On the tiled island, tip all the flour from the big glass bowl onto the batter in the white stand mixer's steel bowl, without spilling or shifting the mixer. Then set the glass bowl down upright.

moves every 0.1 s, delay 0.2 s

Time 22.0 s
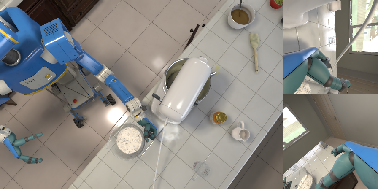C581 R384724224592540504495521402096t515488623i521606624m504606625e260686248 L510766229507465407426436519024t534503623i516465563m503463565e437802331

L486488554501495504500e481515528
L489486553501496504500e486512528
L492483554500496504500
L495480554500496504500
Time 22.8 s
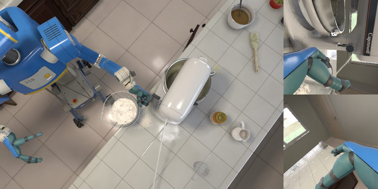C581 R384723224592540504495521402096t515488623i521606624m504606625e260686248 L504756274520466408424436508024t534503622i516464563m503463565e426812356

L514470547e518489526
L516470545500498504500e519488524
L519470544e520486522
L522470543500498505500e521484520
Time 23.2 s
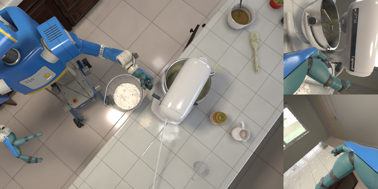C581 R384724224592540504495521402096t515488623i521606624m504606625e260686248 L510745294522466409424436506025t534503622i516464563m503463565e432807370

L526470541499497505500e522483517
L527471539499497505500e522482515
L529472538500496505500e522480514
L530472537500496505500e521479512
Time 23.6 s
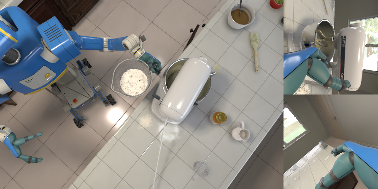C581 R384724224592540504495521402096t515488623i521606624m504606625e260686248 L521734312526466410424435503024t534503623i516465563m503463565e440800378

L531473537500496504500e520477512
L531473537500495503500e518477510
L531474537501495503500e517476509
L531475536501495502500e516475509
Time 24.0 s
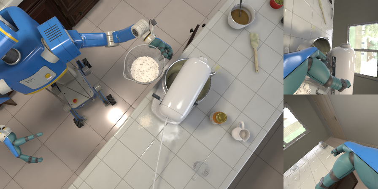C581 R384724224592540504495521402096t515488623i521606624m504606625e260686248 L535725328531466411424435498023t534502623i516465563m503463565e449791383

L531476537502494501500e515475509
L531475539503493500500e513474509
L530476540505492498500e510474509
L528477541506491496500e508475509
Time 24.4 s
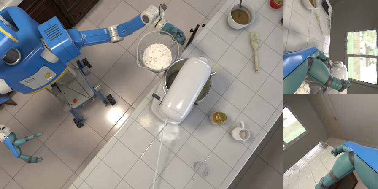C581 R384724224592540504495521402096t515488623i521606624m504606625e260686248 L550717344536468413422438491024t534503623i516465563m503463565e456780386

L524479540508490494500e506477509
L521480537510490493500e504479509
L517481533511490493500e502482508
L513483527511489493500e501486506
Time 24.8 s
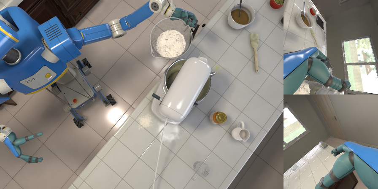C581 R385723224592540504495521402096t515488623i521606624m504606625e259687248 L563710361544472414418449475024t534503622i516465563m503463565e461770390

L509484521511489494500e499489505
L507486516512489494500e498491505
L505486511512489494500e498494504
L503487507512489495500e498496503
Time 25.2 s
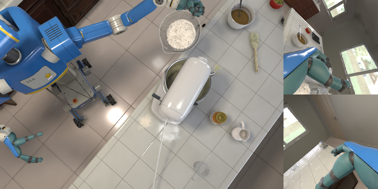C581 R385723224592540504495521402096t515488623i521606624m504606625e259687248 L570705372553480417417467455024t534503622i516465563m503463565e462764392

Re503495500 L502487502513489495500e499498501
L501487498513489495500e498498499
L500488494512489496500e499499498
L499487492512488497500e501500496
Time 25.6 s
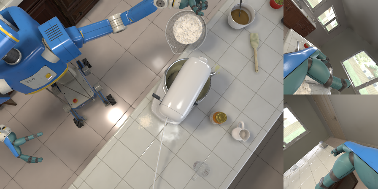C581 R385723224592540504495521402096t515488623i521606624m504606625e259687248 L574703375564489424423488438023t534502623i516465563m503463564e462762394

L498486488512488498500e503499493
L497486486512488498500e503500489
L496486484513488498500e504499488
L496487482512487498500e505498488
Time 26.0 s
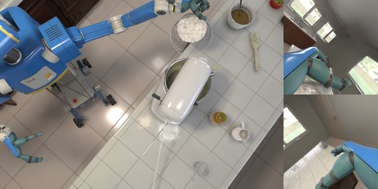C581 R385723224592540504495521402096t515488623i521606624m504606625e259688248 L575700371575497434435506425023t536502622i516465563m503463564e463762392

L495487481512487499500e505498488
L494485481512488499500e506495488
L493485484510489500500m503495500e505494491
L493488488508492500500m504493502e504494494
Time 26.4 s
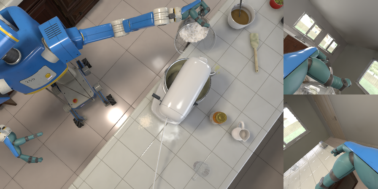C581 R385723224592540504495521402096t515488623i521606624m504606625e259687248 L575697364586504449450524417022t537501622i516465563m503464564e466762387

L494490494504496501500m504492503e501496498
Lm503494501e500497500
L496495501500500501500t489500501m502498498
Lt488502501m501503495
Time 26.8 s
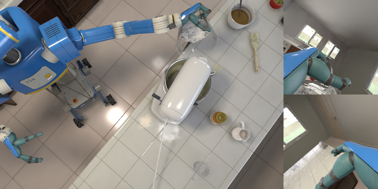C581 R384724224592540504495521402096t515488623i521606624m504606625e259687248 L574694360591507459459532415025t537499623i517463564m507456567e468760383

L496495500501500501500
hold
hold
hold
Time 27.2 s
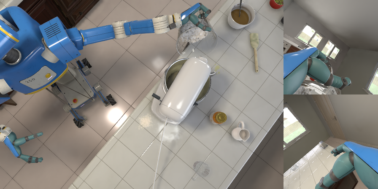C581 R385723224592540504495521402096t515488623i521606624m504606625e259687248 L575695360591507459459533415024t537500623i517464563m507457565e468760383

hold
hold
hold
hold
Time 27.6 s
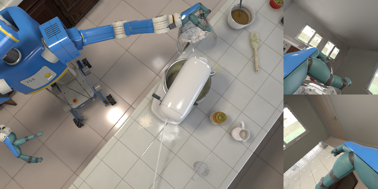C581 R384723224592540504495521402096t515488623i521606624m504606625e259687248 L575695360591507459459533415024t538500622i517464563m507458565e468760383

hold
hold
hold
hold
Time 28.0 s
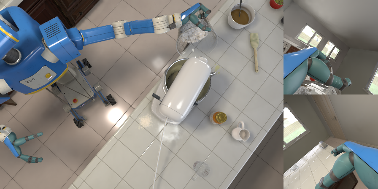C581 R385723224592540504495521402096t515488623i521606624m504606625e259687248 L575695360591507459459533415025t538501622i517464563m507458565e468760383

hold
hold
hold
hold
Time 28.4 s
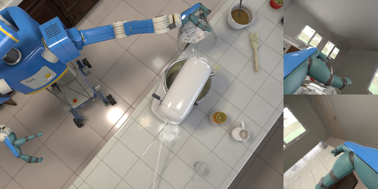C581 R385724224592540504495521402096t515488623i521606624m504606625e259687248 L575695360591507459459533415024t537500623i517464563m507458565e468760383

hold
hold
hold
hold
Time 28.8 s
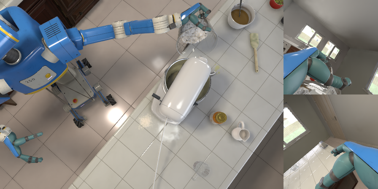C581 R385723224592540504495521402096t515488623i521606624m504606625e259687248 L575695360591507459459533415024t538500622i517464563m507458565e468760383

hold
hold
hold
hold
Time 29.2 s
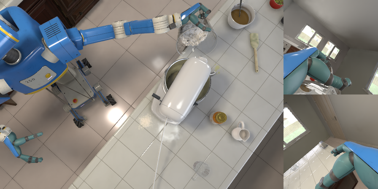C581 R385723224592540504495521402096t515488623i521606624m504606625e259687248 L575695360591507459459533415025t538501622i517464563m507458565e468760383

hold
hold
hold
hold
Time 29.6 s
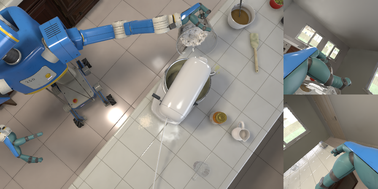C581 R385724224592540504495521402096t515488623i521606624m504606625e259687248 L575695360591507459459533415024t537500623i517464563m507458565e468760383

hold
hold
hold
hold
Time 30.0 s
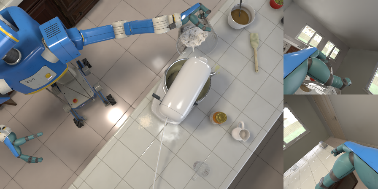C581 R385724224592540504495521402096t515488623i521606624m504606625e259687248 L575695360591507459459533415024t538500622i517464563m507458565e468760383

hold
hold
L495493494503500502500
L495493487506500502500e500493502
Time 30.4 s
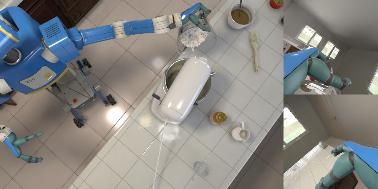C581 R385723224592540504495521402096t515488623i521606624m504606625e259687248 L575695360591507459459533415025t538500622i517464563m507458565e468760383

L494492480508501502500e502490501
L494492476510501503500e502488501
L494491475511501503500e502487501
L494491478511500503500e503487499
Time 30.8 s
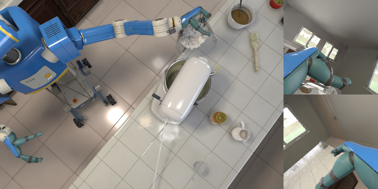C581 R385724224592540504495521402096t515488623i521606624m504606625e259687248 L574694354590511459458540419024t537500623i517464563m507458565e468758384

L494491480510500502500m497503499e502488500
L494492482510501502500m496505498e502487501
L495492484509501503500m496506497e501488501
L495492486508500503500m497505496e502487500
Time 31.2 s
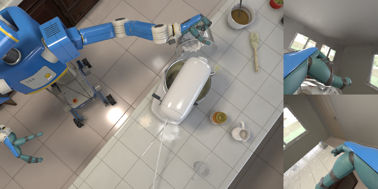C581 R384723224592540504495521402096t515488623i521606624m504606625e259686248 L574693345590519461457551425023t539500622i517464563m505459565e469753383

L495492486508500502500m500503495e501490500
L494492486508501501500m503500495e502491498
L495492487508501501500e502490498
L495493489508500502500e501491499
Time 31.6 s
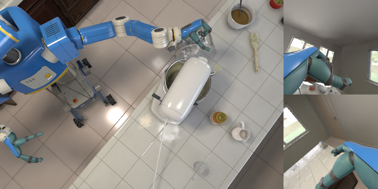C581 R385724224592540504495521402096t515488623i521606624m504606625e259687248 L573693339590524463456558431022t539500622i517464563m503463563e470749382

L495494491507500502500e501492499
L495493491506500501500e501492499
L495494492506500501500e500492501
L495493493505500501500e501492499
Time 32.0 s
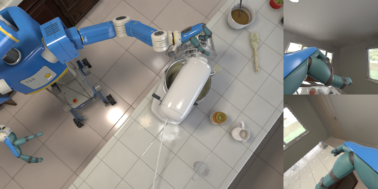C581 R385723224592540504495521402096t515488623i521606624m504606625e259686248 L573692334589527465456564437022t539500622i517464563m505462562e471747381

L495493493505500502500e501493498
L495494493506501502500e500494500
L495495493506500502500e500493500
L495493494506500501500e500493500
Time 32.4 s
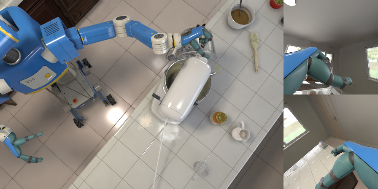C581 R384724224592540504495521402096t515488623i521606624m504606625e259686248 L573692330589529466456567441022t540500622i517464563m505462562e472745380

L495493493505500501500e501493498
L496495493505500501500e501496497
L496495493506500501500e501496497
L495495493506500502500e501493498
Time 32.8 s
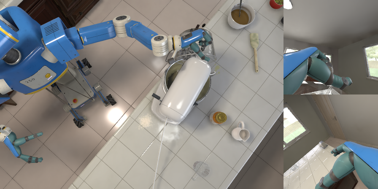C581 R384724224592540504495521402096t515488623i521606624m504606625e259686248 L573692327590531468456571445022t540500622i517464563m505462562e472744380

L495494493506500502500e500493499
L495494494506500501500e500495499
L495494494506500501500e500495499
L495495493506500501500e500495499
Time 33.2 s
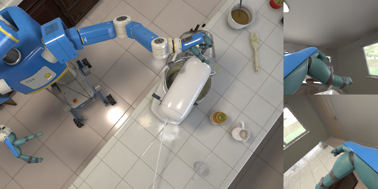C581 R385723224592540504495521402096t515488623i521606624m504606625e259686248 L573692324589533470456574449022t540500622i517464563m505462562e473742378

L495494493505500501500e500494499
L495495493505500502500e500494499
L495494494506500502500e501494497
L495494494506500501500e500496498
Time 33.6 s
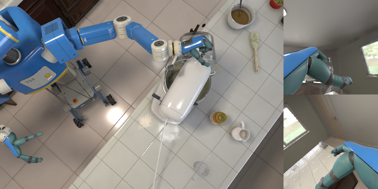C581 R384724224592540504495521402096t515488623i521606624m504606625e259686248 L573692321590534472456576453021t541499622i517464563m505462562e473741377

L495494494506501501500e500497498
L495495494506501501500e500496499
L496495494506500501500e501495497
L496494494506500501500e501493497
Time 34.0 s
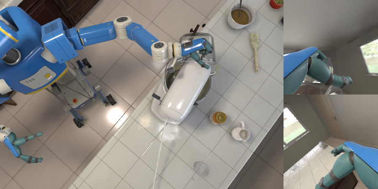C581 R384723224592540504495521402096t515488623i521606624m504606625e259686248 L573692319589536473456579458021t541499622i517464563m505462562e474740376

L495494494506500501500e501494497
L495494494506500501500e501496496
L495494494506500501500e501496496
L496493494506500501500e501494496
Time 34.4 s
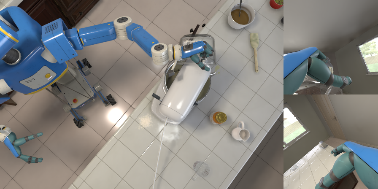C581 R384724224592540504495521402096t515488623i521606624m504606625e259686248 L573692316590537475456581462021t541499622i517464563m505462562e474739375

L496494494506500501500e501495496
L495495494506500501500e501496496
L495495494506500501500e501495497
L495494494506500501500e501495496
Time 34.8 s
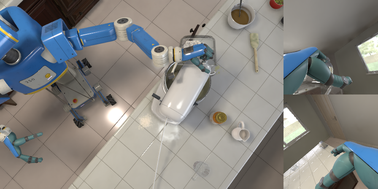C581 R384724224592540504495521402096t515488623i521606624m504606625e259686248 L573691313590538477456583466021t541499622i517464563m505462562e475738373

L495494495506500501500e501496496
L495494495507500502500e501496496
L496494495507500501500e501496496
L496494495506500501500e501496496
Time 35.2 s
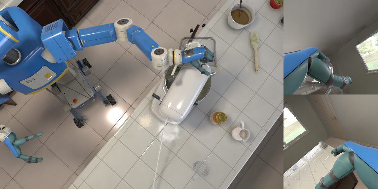C581 R384724224592540504495521402096t515488623i521606624m504606625e259687248 L573691311590539480456585471021t541499622i517464563m505462562e475737371

L495495494506500501500e501496496
L495494494506500501500e501496496
L495494494507500501500e502497496
L495494494507500501500e501497495
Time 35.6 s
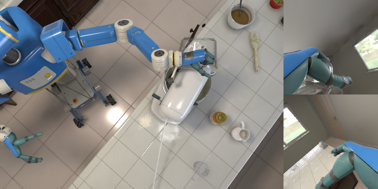C581 R384723224592540504495521402096t515488623i521606624m504606625e259686248 L572691308590540482456587476021t541499622i517464563m505462562e475737369

L495494493507500501500e500495495
L496494493507500501500e500494495
L496494493508500501500e500495495
L495494492509500501500e500496495
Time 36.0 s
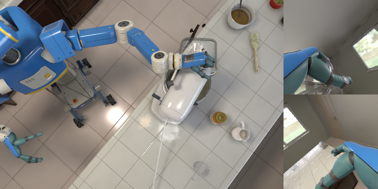C581 R384723224592540504495521402096t515488623i521606624m504606625e260686248 L572690306590541485456588481020t541499622i518464563m505462562e476736367

L495494492509500501500e501495493
L495494491509500501500m500496504e500495494
L495495492509500501500m501495505e501495493
L495494492509500501500m501495505e500496494
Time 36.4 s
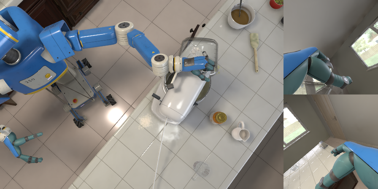C581 R384723224592540504495521402096t515488623i521606624m504606625e259686248 L572690302590542488456589489021t541499622i518464563m505462562e476734365

L496495494508501501500m501497503e501496494
L496495496507501501500t484504501m500499500e500497497
L496495498505500501500m500503497e500497497
Le500497499
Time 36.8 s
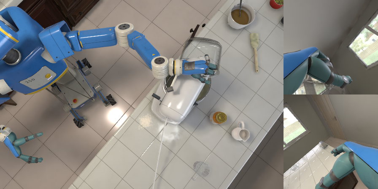C581 R384724224592540504495521402096t515488623i521606624m504606625e259687248 L572690299590543491456590497023t542497622i518463563m506456568e477733363

hold
hold
hold
hold
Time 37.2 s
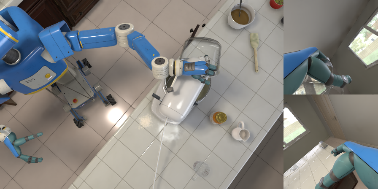C581 R384724224592540504495521402096t515488623i521606624m504606625e259686248 L572690299590544492456590498021t542497622i518464563m506459565e477733362

L495495501
L493494501
L492493500
hold
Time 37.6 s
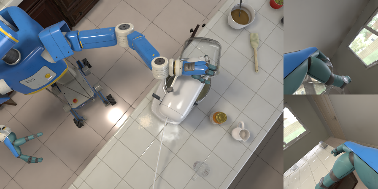C581 R384724224592540504495521402096t515488623i521606624m504606625e259686248 L572690299590544492456590498021t540497622i518464563m506459565e477733362

hold
hold
hold
hold
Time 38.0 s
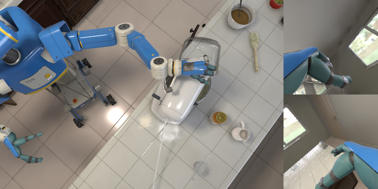C581 R384724224592540504495521402096t515488623i521606624m504606625e259686248 L571689298590544492456590498021t542497622i518464563m506459565e477733362

hold
hold
hold
hold
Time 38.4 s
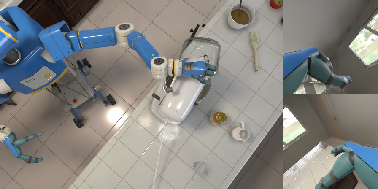C581 R384724224592540504495521402096t515488623i521606624m504606625e259686248 L571689298590544492456590498021t541497622i518464563m506459565e477733362

hold
hold
hold
hold
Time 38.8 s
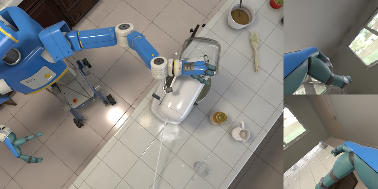C581 R384724224592540504495521402096t515488623i521606624m504606625e259686248 L571689298590544492456590498021t541497622i518464563m506459565e477733362

hold
hold
hold
hold
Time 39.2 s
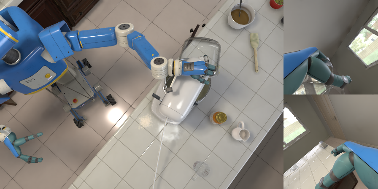C581 R384724224592540504495521402096t515488623i521606624m504606625e259686248 L571689298590544492456590498020t541497622i518464563m506459565e477733362

hold
hold
hold
hold
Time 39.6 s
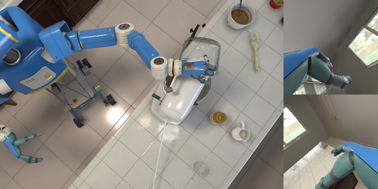C581 R384724224592540504495521402096t515488623i521606624m504606625e259686248 L571689298590544492456590498021t541497622i518464563m506459565e477733362

hold
hold
hold
hold
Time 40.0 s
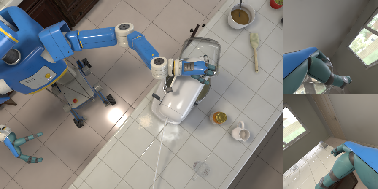C581 R384724224592540504495521402096t515488623i521606624m504606625e259686248 L571689298590544492456590498020t541497622i518464563m506459565e477733362

hold
hold
hold
hold
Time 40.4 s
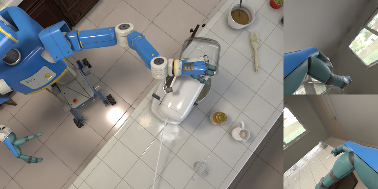C581 R384724224592540504495521402096t515488623i521606624m504606625e259686248 L571689298590544492456590498021t541497622i518464563m506459565e477733362

hold
hold
hold
hold
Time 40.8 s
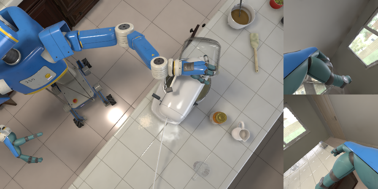C581 R384724224592540504495521402096t515488623i521606624m504606625e259686248 L571689298590544492456590498020t541497622i518464563m506459565e477733362

hold
hold
hold
hold
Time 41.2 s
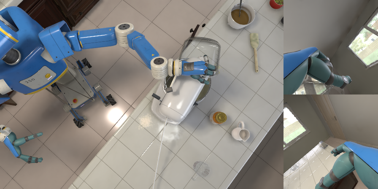C581 R384724224592540504495521402096t515488623i521606624m504606625e259686248 L571689298590544492456590498021t541497622i518464563m506459565e477733362

L496495507499500501500
L496496514494500501500
L496497522488500501500e497503516
L496498527484500501500e496506519
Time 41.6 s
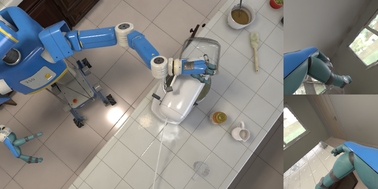C581 R384724224592540504495521402096t515488623i521606624m504606625e259686248 L572689300590543490456590495021t541497622i518464563m506459565e477733363

L496499531483499501500e496507520
L496499532483499501500e495507521
Re501500499 L496499533483499501500e494507521
L496499535483500501500e493509520
